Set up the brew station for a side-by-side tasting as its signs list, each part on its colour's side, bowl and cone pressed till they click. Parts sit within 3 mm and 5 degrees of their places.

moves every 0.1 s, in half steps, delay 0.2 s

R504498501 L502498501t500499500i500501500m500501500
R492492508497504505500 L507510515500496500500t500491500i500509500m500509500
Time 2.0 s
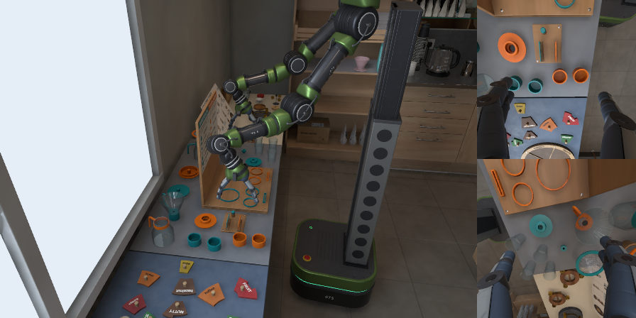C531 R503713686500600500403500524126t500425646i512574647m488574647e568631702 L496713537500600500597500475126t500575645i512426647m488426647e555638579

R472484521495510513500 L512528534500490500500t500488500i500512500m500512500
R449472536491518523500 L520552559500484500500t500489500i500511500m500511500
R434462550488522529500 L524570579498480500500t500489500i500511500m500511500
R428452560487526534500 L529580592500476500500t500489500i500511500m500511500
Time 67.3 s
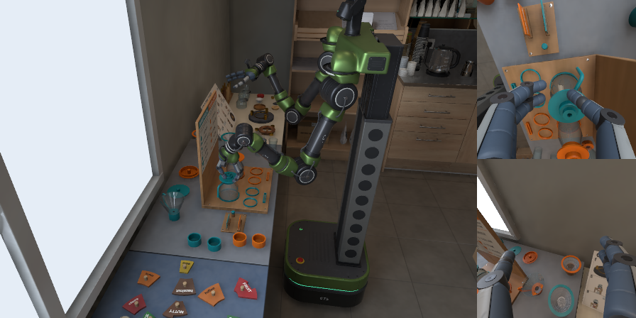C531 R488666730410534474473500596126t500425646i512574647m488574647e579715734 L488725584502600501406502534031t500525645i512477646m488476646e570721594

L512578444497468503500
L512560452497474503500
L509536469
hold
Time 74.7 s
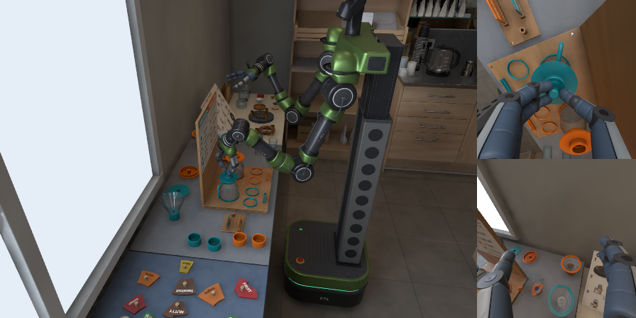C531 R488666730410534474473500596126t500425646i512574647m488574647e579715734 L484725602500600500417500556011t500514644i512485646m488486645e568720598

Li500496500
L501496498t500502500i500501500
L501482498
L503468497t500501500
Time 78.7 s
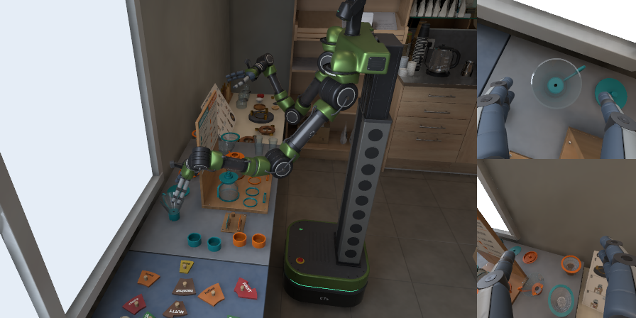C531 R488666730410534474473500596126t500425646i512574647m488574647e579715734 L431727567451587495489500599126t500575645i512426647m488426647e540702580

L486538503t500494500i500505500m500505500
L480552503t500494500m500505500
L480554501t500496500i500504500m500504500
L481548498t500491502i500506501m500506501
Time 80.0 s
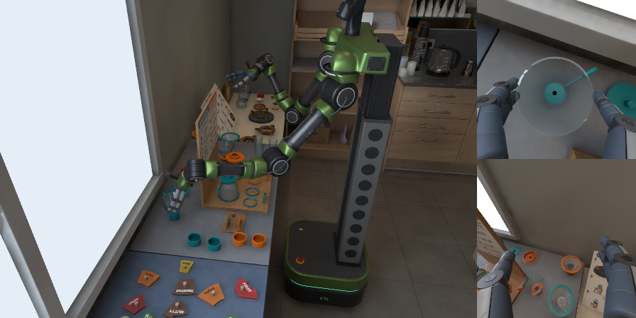C531 R488666730410534474473500596126t500425646i512574647m488574647e579715734 L426741567450587494489501599110t500564646i512437647m488436647e537700581

Lt500495500i500503500m500504500
Lt500495500i500503500m500504500
Lt500501500i500498500
Lt500501500m500504500
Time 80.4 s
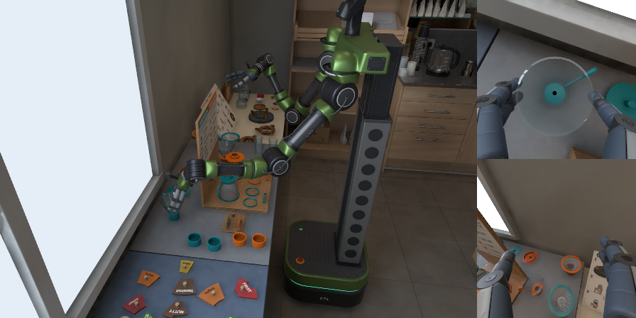C531 R488666730410534474473500596126t500425646i512574647m488574647e579715734 L426741567450587494489501599100t500558645i512440647m488442647e537700581

Li500499500m500504500
Li500499500
Lm500504500
Lm500504500
Lt500494501i500504501
Lt500479501i500515502m500513501
Lt500466498i500525502m500523500
Lt500465497i500527501m500528499
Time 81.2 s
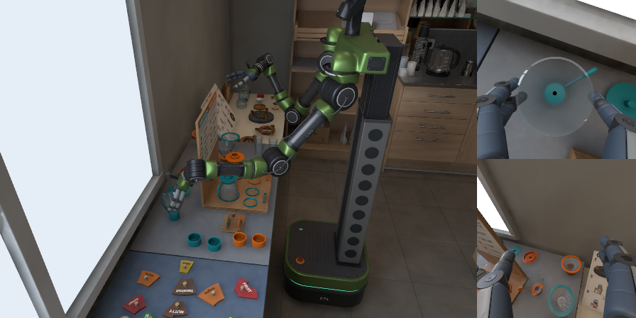C531 R488666730410534474473500596126t500425646i512574647m488574647e579715734 L426741567450587494489501599100t500559645i512437647m488447647e537700581

Lt500466495i500530499m500532497
Li500531500
Lt500468496
hold
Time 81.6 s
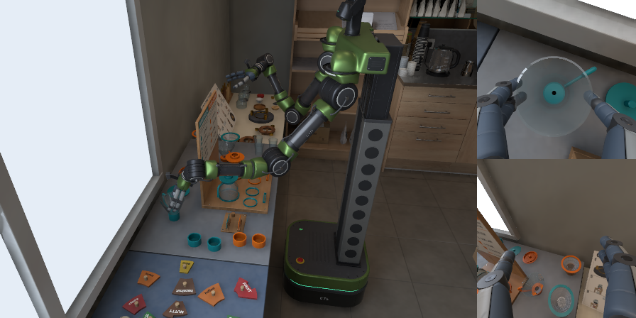C531 R488666730410534474473500596126t500425646i512574647m488574647e579715734 L426741567450587494489501599091t500551646i512440647m488446647e537700581

hold
L513474493500494500500
L527452485500488500500
L557438470500480500500
L586438462500476500500
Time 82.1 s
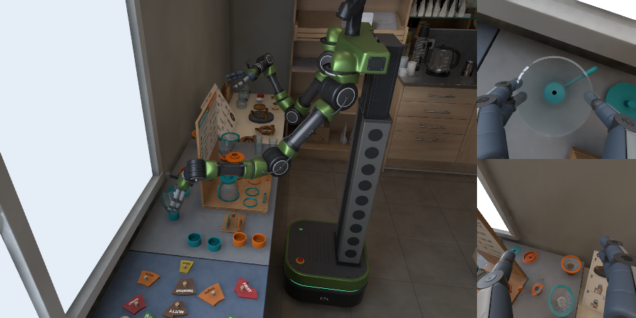C531 R488666730410534474473500596126t500425646i512574647m488574647e579715734 L426740567451587494488501599090t500551645i512441647m488447647e538700581

L604440460500472500500
L612442468500470500500
L614446480500468500500
L616446494500466500500
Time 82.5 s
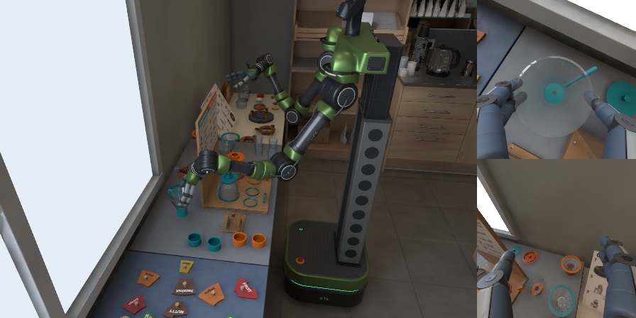C531 R488666730410534474473500596126t500425646i512574647m488574647e579715734 L439729561452587487474501597090t500551645i512441647m488447647e547708581

L616446512500462500500
L613444529500458498500
L605444548500456498500
L595444564500456500500
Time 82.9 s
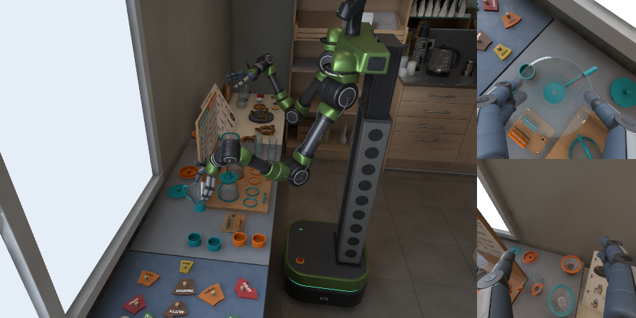C531 R488666730410534474473500596126t500425646i512574647m488574647e579715734 L459719558455586477455500589090t500551645i512441647m488447647e560716585

L581444582502456500500
L569444593502456500500
L555446604500458500500
L542446609500460500500
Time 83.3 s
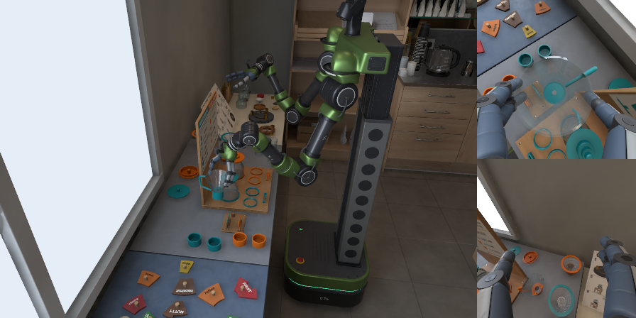C531 R488666730410534474473500596126t500425646i512574647m488574647e579715734 L477709568463586466432500573090t500551645i512441647m488447647e569720593

L527448615500462500500
L512452614502464500500
L500476598502472500500
L493498576500480500500
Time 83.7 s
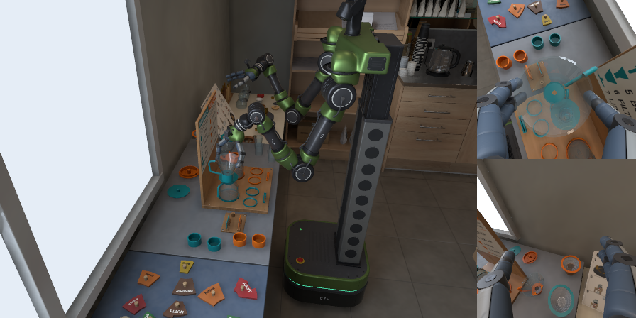C531 R488666730410534474473500596126t500425646i512574647m488574647e579715734 L486700587473586457416500554090t500551645i512441647m488447647e567720601

L493506543500488500500
L498504517
L500500502
hold
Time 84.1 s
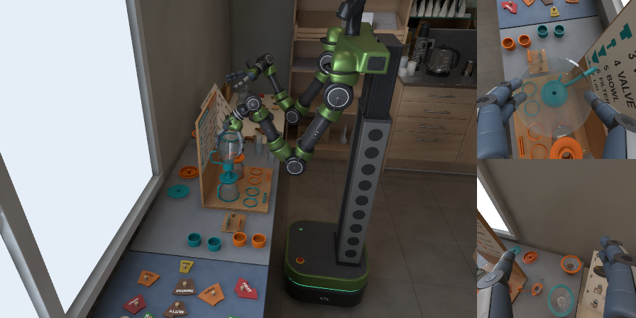C531 R488666730410534474473500596126t500425646i512574647m488574647e579715734 L485698602480587454409501541090t500551645i512441647m488447647e563718609

hold
hold
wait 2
L501500498
hold
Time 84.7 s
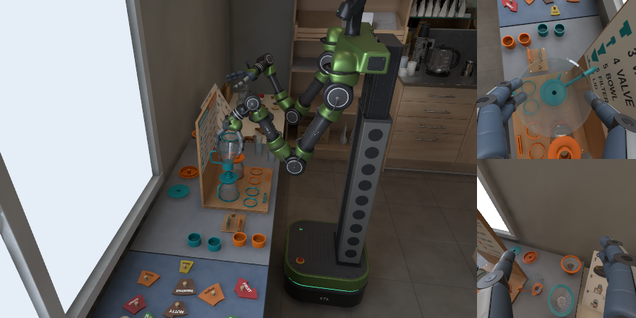C531 R488666730410534474473500596126t500425646i512574647m488574647e579715734 L485698603480587454408500540090t500551645i512441647m488447647e563718609

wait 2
L503504497502500500500
L503512497503500497500
L503522497
L502530500
L502534500
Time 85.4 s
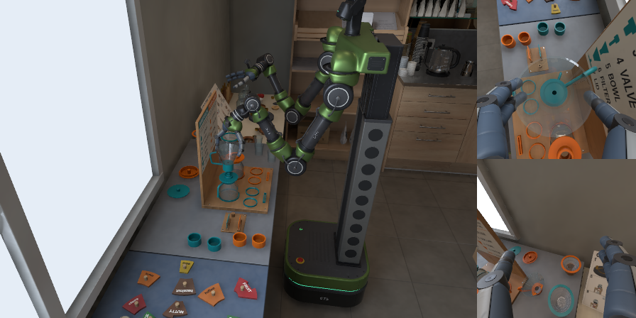C531 R488666730410534474473500596126t500425646i512574647m488574647e579715734 L485699602481587455408501540090t500551645i512441647m488447647e563718609

L502534500
L504534499
L502532500
L502522500
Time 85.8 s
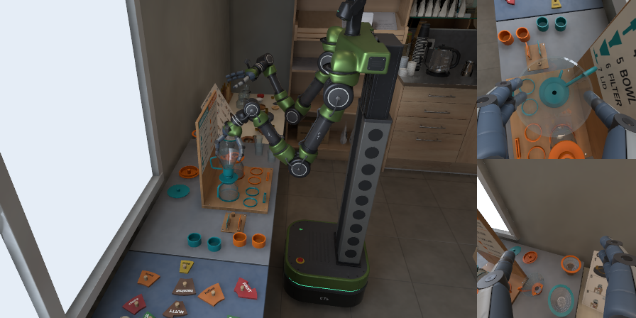C531 R488666730410534474473500596126t500425646i512574647m488574647e579715734 L485706602481588456408501540090t500551645i512441647m488447647e568720608

hold
hold
hold
L502506500t500460493i500537499m500538495
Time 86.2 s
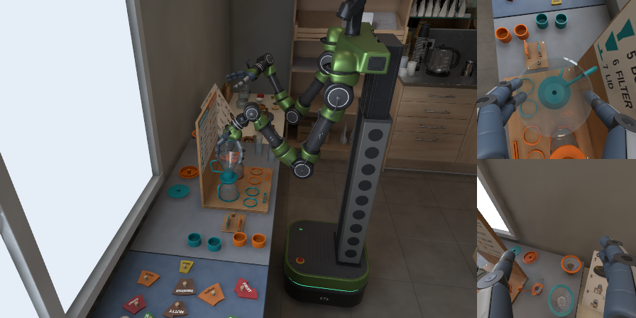C531 R488666730410534474473500596126t500425646i512574647m488574647e579715734 L485709602481588455408501540090t500551645i512441647m488447647e571721607

L502512500t500458492i500539498m500540494
L502518500t500457492
L501524498
L501526498
L503528497t500457491i500537499m500538496
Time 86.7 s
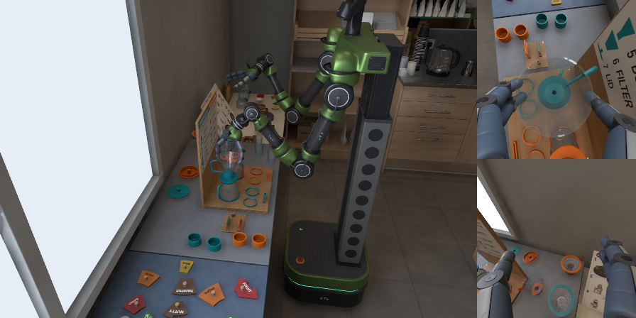C531 R488666730410534474473500596126t500425646i512574647m488574647e579715734 L485710603481587455408501540089t500550644i512441646m488447646e571721607

L503528497
hold
hold
L503514495
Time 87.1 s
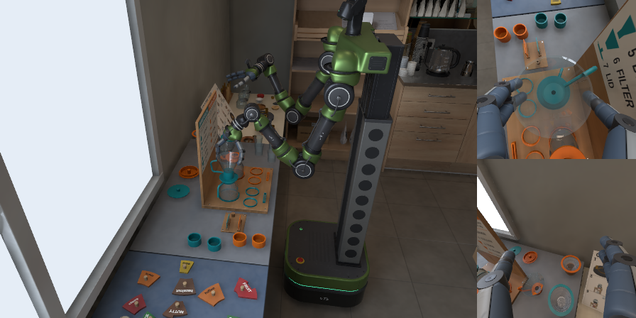C531 R488666731410534474473500596126t500425646i512574647m488574647e579715733 L485710603481587455409500540088t500549644i512441646m488447646e572721607

L503502495
L503496495
L505490497
hold
hold
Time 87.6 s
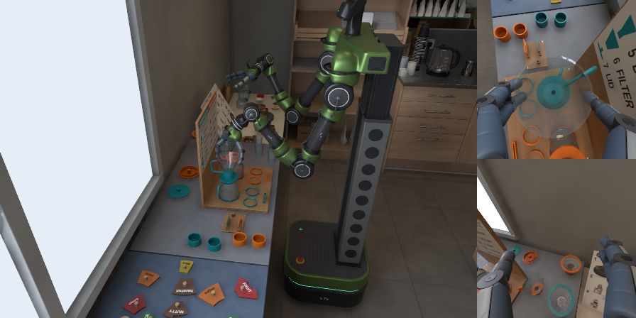C531 R488666730410534474473500596126t500425646i512574647m488574647e578715734 L485710603482588456409501540088t500549644i512441646m488447646e571721607

L504494499
hold
hold
hold
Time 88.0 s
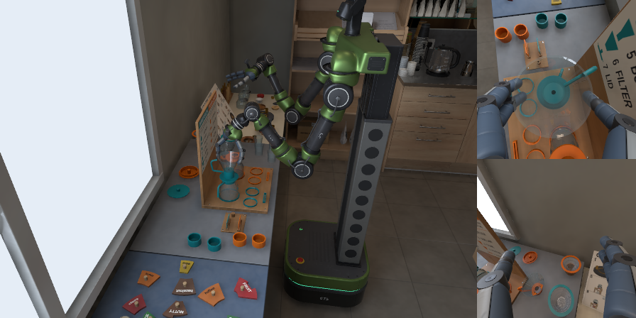C531 R488666730410534474473500596126t500425646i512574647m488574647e579715734 L485709602481588456408501540088t500549644i512441646m488447646e571721607

L500504500
L498510500t500468496i500529501m500529498
Lt500489500i500510502m500510501
Lt500501500i500500501m500499500
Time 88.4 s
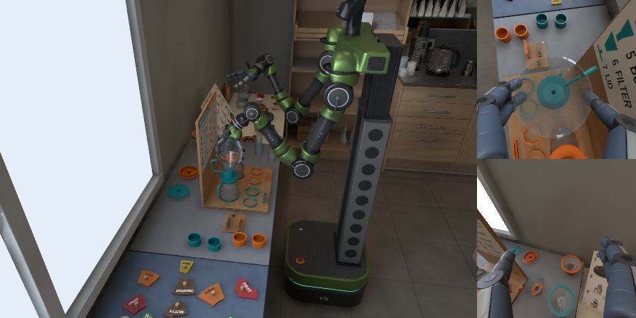C531 R488666730410534474473500596126t500425646i512574647m488574647e579715734 L485709602481588456408501540088t500549644i512441646m488447646e571721607

L502502500t500502500i500499501m500498501
Lt500502500i500498500m500497500
Lt500503500i500498500m500497500
Lt500516500i500490500m500489500
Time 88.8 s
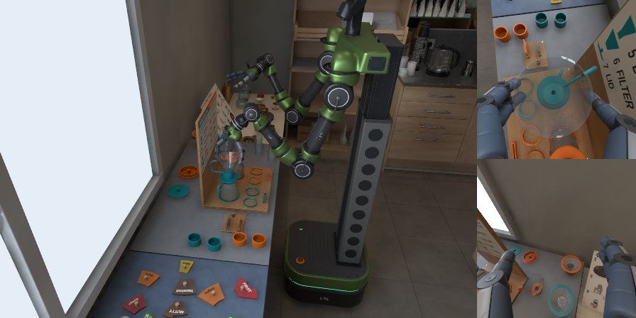C531 R488666730410534474473500596126t500425646i512574647m488574647e579715734 L484710603481588456408501540094t500552644i512438646m488444646e571721607

Lt500523501i500486500m500483500
Lt500517501i500491500m500488500
Lt500507501i500498501m500496500
hold
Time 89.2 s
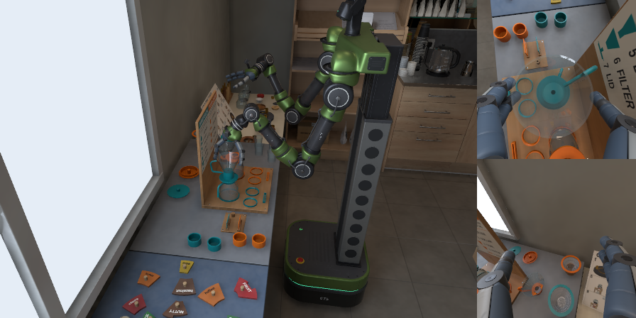C531 R488666730410534474473500596126t500425646i512574647m488574647e579715734 L484711603481588456408501540118t500566645i512427646m488433647e572721607

Lt500499500i500504500
Lt500499500i500504500
hold
Li500501500
hold
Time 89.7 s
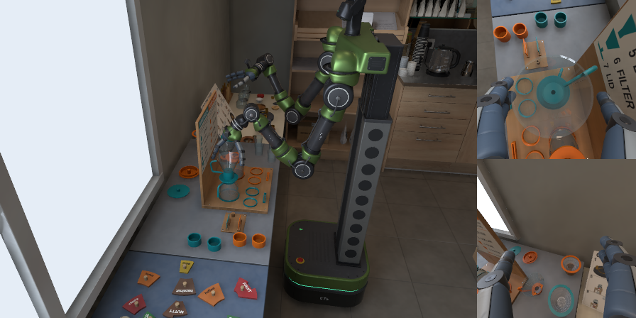C531 R488666730410534474473500596126t500425646i512574647m488574647e579715734 L484711603481588456408501540126t500572645i512428647m488429647e572721607

L502496501
L506478507
L509458510
L504450493
L498458466t500495500i500504500m500504500
L489484427t500488500i500512500m500512500
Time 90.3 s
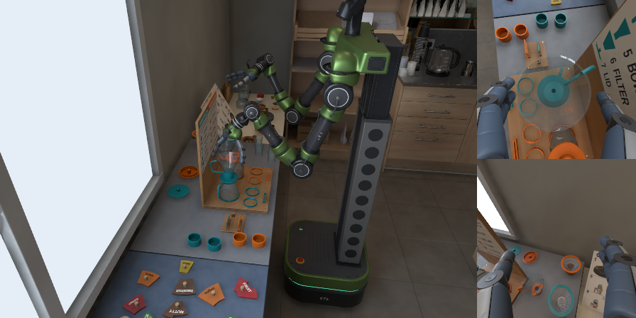C531 R488666730410534474473500596126t500425646i512574647m488574647e579715734 L485707604481588456408501540126t500572645i512429647m488429647e570721608

L485510399500502500500t500488500m500512500
L483532383502506500500t500489500i500511500m500511500
L485544382504510499500t500489500i500511500m500511500
L486552384504512499500t500488500i500511500m500511500
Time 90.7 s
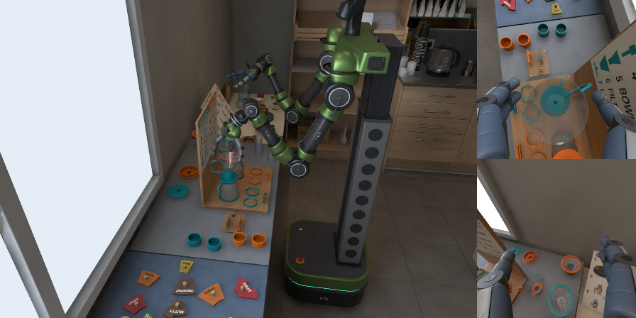C531 R488666730410534474473500596126t500425646i512574647m488574647e579715734 L483703593481588456409501541106t500562646i512439647m488439647e566720605

L486560388506514499500t500490500i500511500m500510500
L489566392508516498500t500490500m500507500
L492568395509518496500t500498500i500502500m500502500
L493572397509520496500t500490500i500507500m500507500
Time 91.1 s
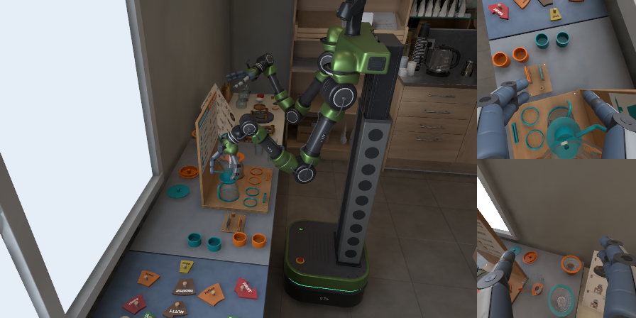C531 R488666730410534474473500596126t500425646i512574647m488574647e579715734 L480713572479589460412501547081t500549646i512451647m488451647e570721597

L493574397509520494500t500501500i500501500m500501500
L495576399511520493500
L495574399511520493500
L494570395513518493500
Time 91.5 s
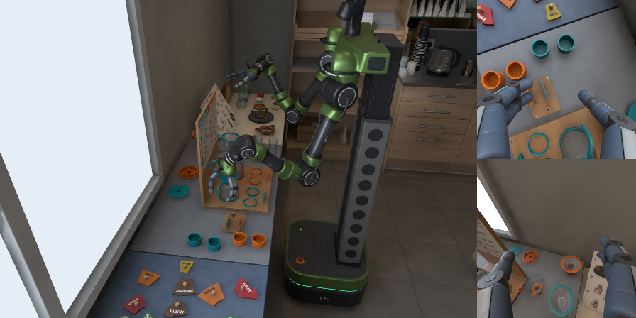C531 R488666730410534474473500596126t500425646i512574647m488574647e579715734 L478726554478592468418501557068t500542646i512457647m488457647e572721590

L492562393512516491500
L492552403510512491500
L492538422507508494500
L497522451503504497500
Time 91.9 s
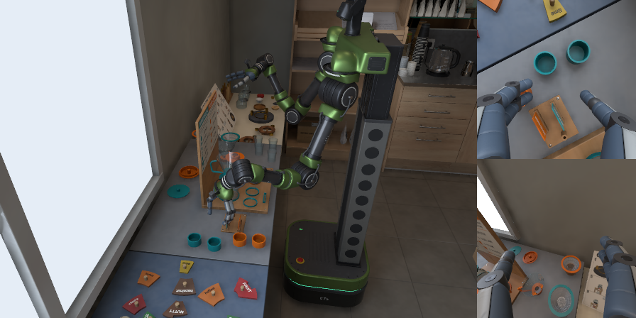C531 R488666730410534474473500596126t500425646i512574647m488574647e579715734 L476739535480595478425500566073t500546646i512455647m488455647e567718580

hold
hold
hold
hold
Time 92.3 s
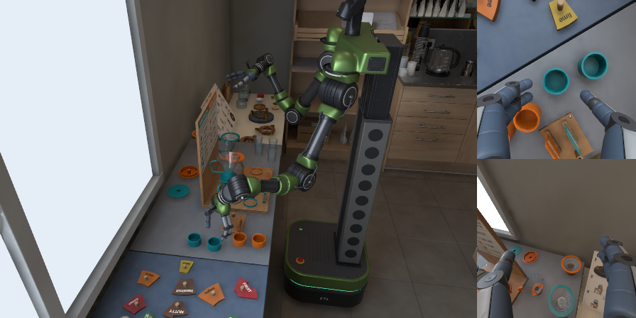C531 R488666730410534474473500596126t500425646i512574647m488574647e579715734 L475745524482597482428500569073t500546646i512455647m488455647e563714574

hold
hold
L500498502
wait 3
L498516499t500495500i500505500m500505500
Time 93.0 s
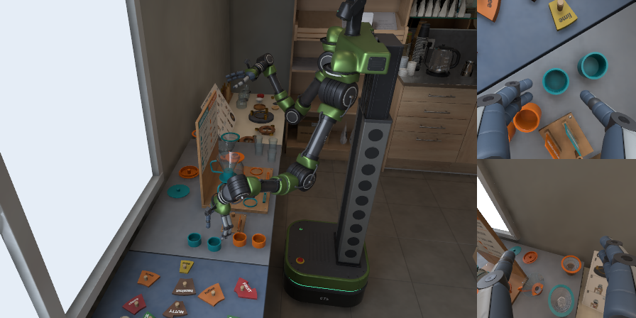C531 R488666730410534474473500596126t500425646i512574647m488574647e579715734 L475745524482597481428500569073t500546646i512455647m488455647e563714574

L495534495
L492550494
L492552492t500497500m500503500
L492548494t500499500m500501500
L495538495
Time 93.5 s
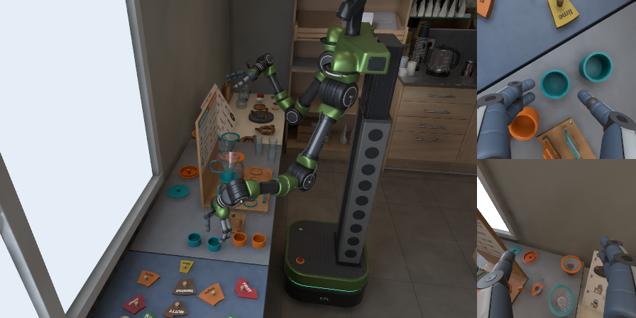C531 R488666730410534474473500596126t500425646i512574647m488574647e579715734 L474750524482597482428500569065t500542646i512459647m488459647e563714574

L500522498
hold
hold
Lt500496500i500504500m500504500
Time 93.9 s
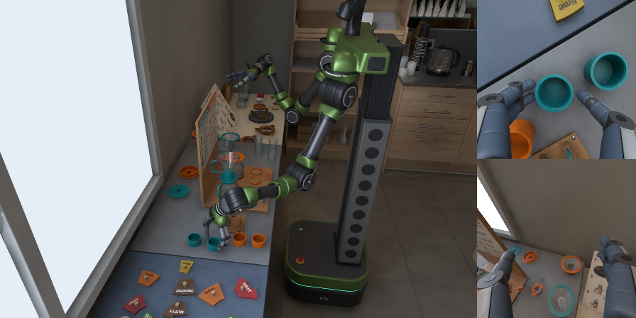C531 R488666730410534474473500596126t500425646i512574647m488574647e579715734 L472758523482597481428500569063t500541646i512460647m488460647e563714574

Lt500495500i500505500m500505500
Lt500495500i500505500m500505500
Lt500495500i500505500m500505500
Lt500495500i500505500m500505500
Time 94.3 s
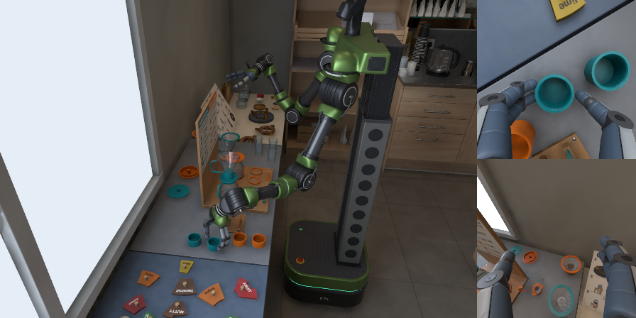C531 R488666730410534474473500596126t500425646i512574647m488574647e579715734 L472758523482597481428500569056t500537646i512463647m488464647e563714574

Lt500495500i500505500m500505500
Lt500498499i500502499m500502499
Lt500493498i500506499m500505499
Lt500487497i500509498m500509498
Lt500486497i500511498m500510498
Lt500486497m500511498
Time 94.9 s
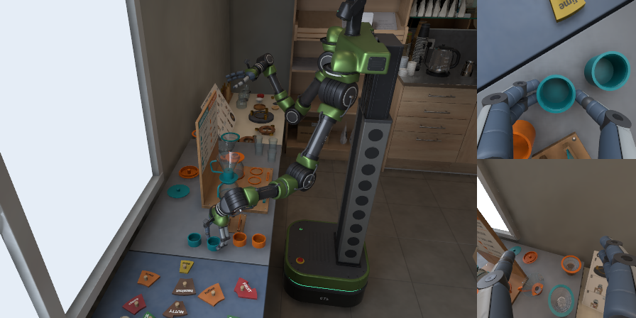C531 R488666730410534474473500596126t500425646i512574647m488574647e579715734 L472758523482597481428500569050t500534645i512466647m488467647e563714574

Li500512498
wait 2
L507472511500496500500
L512446526500492500500
L527426553500488500500
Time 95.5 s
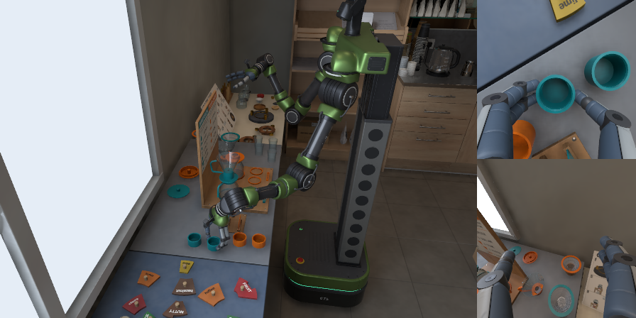C531 R488666730410534474473500596126t500425646i512574647m488574647e579715734 L473758523482597481428500569048t500533645i512467647m488467647e563714574

L542424576500486498500
L558428591500484498500
L566438598500486500500
L572448598500486500500
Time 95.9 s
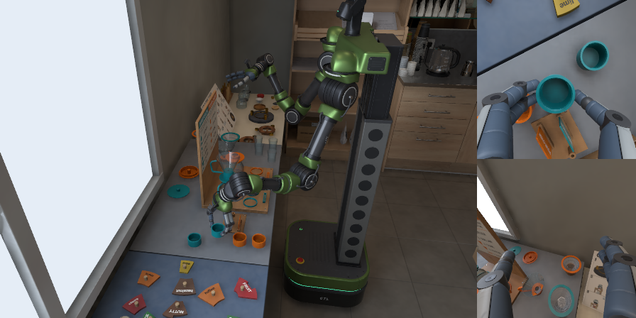C531 R488666730410534474473500596126t500425646i512574647m488574647e579715734 L478746533484597480423500563048t500533645i512467647m488467647e567717579

L576458599500486500500
L579468601500486500500
L581478602500488500500
L582488604502490500500
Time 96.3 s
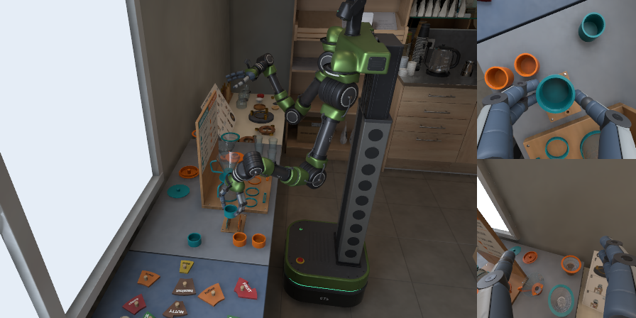C531 R488666730410534474473500596126t500425646i512574647m488574647e579715734 L491736550485596478417500556048t500533645i512467647m488467647e578722589

L580496607501490498500
L574506608501490498500
L565514612500492500500
L553524615
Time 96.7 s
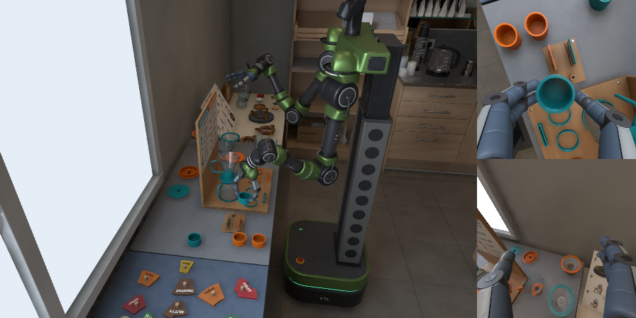C531 R488666730410534474473500596126t500425646i512574647m488574647e579715734 L505735569487596477414500550048t500533645i512467647m488467647e594725599

L540530618
L522536620502504500500
L507542618502508500500
L496546599502512500500
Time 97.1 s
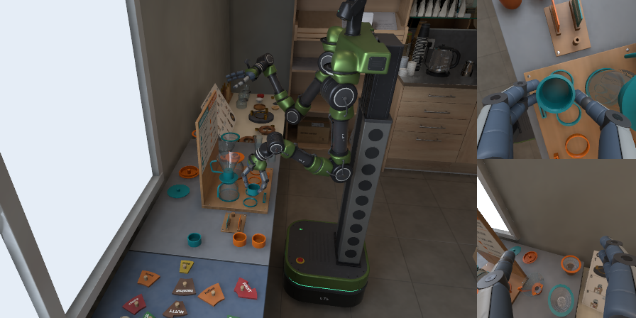C531 R488666730410534474473500596126t500425646i512574647m488574647e578715734 L514739590487596476412500548048t500533645i512467647m488467647e612724603

L492548574502514500500
L493534541
L498516517
L501502504500502502500
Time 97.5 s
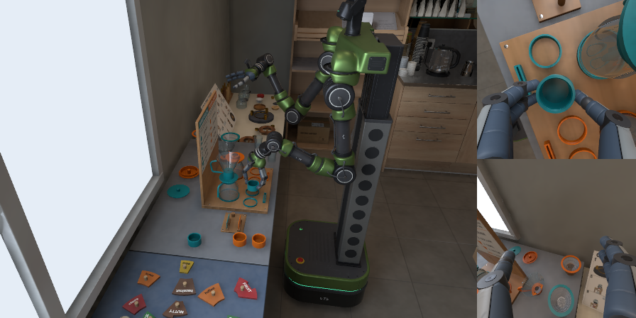C531 R488666730410534474473500596126t500425646i512574647m488574647e578715734 L514747607486596477416501554048t500533645i512467647m488467647e616724599

hold
hold
L500506500502500500500
L500512500
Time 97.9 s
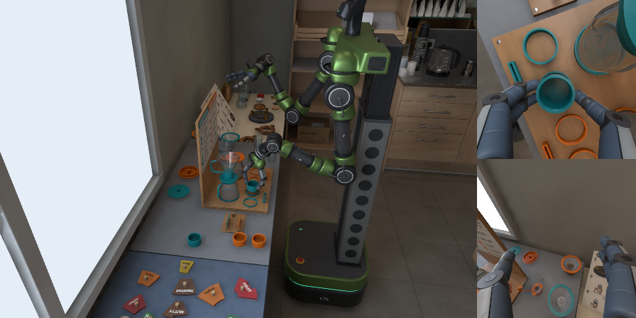C531 R488666730410534474473500596126t500425646i512574647m488574647e578715734 L513748609486596478417500555048t500533645i512467647m488467647e616724598

L500516500
L502518500
L502518500
L502518500
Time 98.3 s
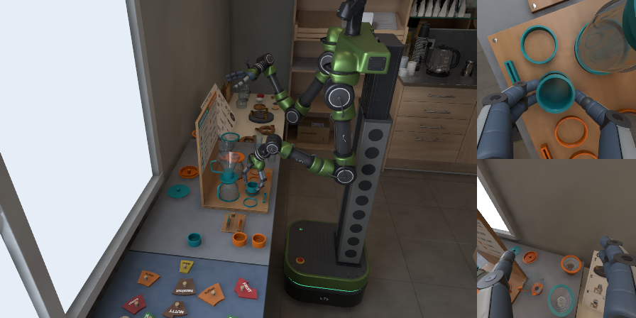C531 R488666730410534474473500596126t500425646i512574647m488574647e578715734 L513751609486597478417500555048t500533645i512467647m488467647e617723598

hold
hold
L502502500
hold
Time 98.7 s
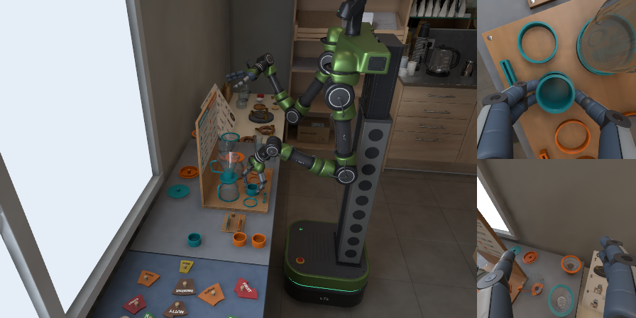C531 R488666730410534474473500596126t500425646i512574647m488574647e578715734 L513753609486597478417500555048t500532645i512466647m488467647e618723598

hold
Lt500491498i500509498m500509498
Lt500497500i500503500m500503500
Lt500501500i500499500m500499500
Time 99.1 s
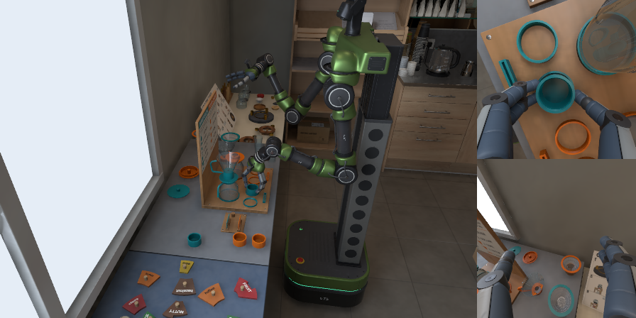C531 R488666730410534474473500596126t500425646i512574647m488574647e578715734 L513754609486597478417500555048t500532645i512466647m488467647e618723598

Lt500502500i500498500m500498500
Lt500503500i500497500m500497500
Lt500504500i500496500m500496500
Lt500508500i500493500m500493500
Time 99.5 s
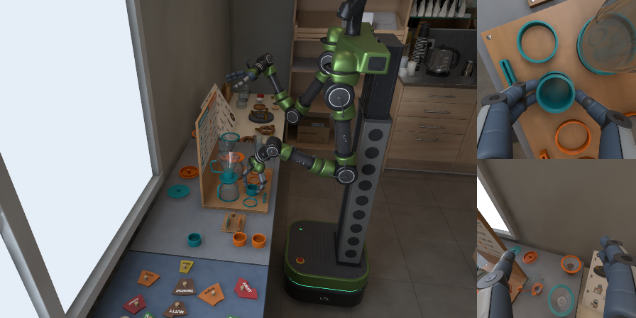C531 R488666730410534474473500596126t500425646i512574647m488574647e578715734 L513754609486597478417500555053t500535645i512465647m488465647e618723598

hold
Li500496500
hold
hold
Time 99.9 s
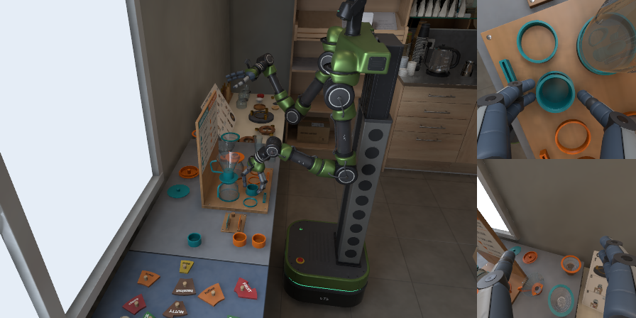C531 R488666730410534474473500596126t500425646i512574647m488574647e578715734 L513753609486597478417500555066t500542645i512459647m488459647e618723598

hold
hold
hold
L501500498
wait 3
L505478503
L509456502502500500500
L516442480505502497500
L519444450509506494500t500503501i500497500m500496500
